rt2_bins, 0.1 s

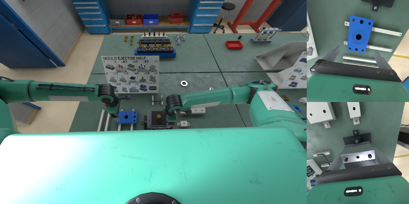R 349 -106 109, 0 0 -100, -100 1 0, 96. L 398 213 135, 0 0 -100, -100 1 0, 110. Base. Head -2 61. Camera 121 -1 750, 48 -1 -88, -3 -100 0

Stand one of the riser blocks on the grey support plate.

0 128 128 128 128 128 128 56 128 128 128 128 128 128 0 128 128 128 128 128
